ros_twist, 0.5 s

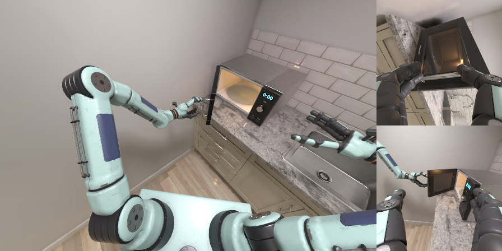R 445 -435 1222, 68 72 -13, 73 -68 1, 152, tips 0 -92 177, 15 90 178, -15 90 178. L 697 28 1070, 69 -70 -17, 0 -24 97, 82, tips 0 53 177, 15 -51 178, -15 -51 178. Camera 47 10 1619, 65 8 -76, 13 -99 0

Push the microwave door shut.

right_twist: {linear: {x: 0.000, y: 0.000, z: 0.000}, angular: {x: 0.00, y: 0.00, z: 0.00}}
right_gripper: {position: 0.152}
right_thumb: {thumb_x: 0.000, thumb_y: 0.000, thumb_z: 0.000}
right_index: {index_x: 0.000, index_y: 0.000, index_z: 0.000}
right_middle: {middle_x: 0.000, middle_y: 0.000, middle_z: 0.000}
left_twist: {linear: {x: -0.027, y: -0.188, z: 0.000}, angular: {x: -0.03, y: -0.04, z: 0.00}}
left_gripper: {position: 0.082}
left_thumb: {thumb_x: 0.000, thumb_y: 0.000, thumb_z: 0.000}
left_index: {index_x: 0.000, index_y: 0.000, index_z: 0.000}
left_middle: {middle_x: 0.000, middle_y: 0.000, middle_z: 0.000}
